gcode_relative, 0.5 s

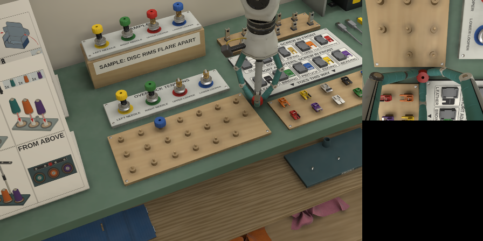R 70 -633 13, 0 0 -100, -37 -93 0, 22, tips 0 -17 199, 15 9 199, -15 10 199. Base. Camera 368 112 732, -10 -71 -70, -97 22 -9

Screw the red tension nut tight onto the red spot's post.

G91 G1 X60.6 Y-34.2 Z38.8 A0.0 B0.0 C4.2 S7.3
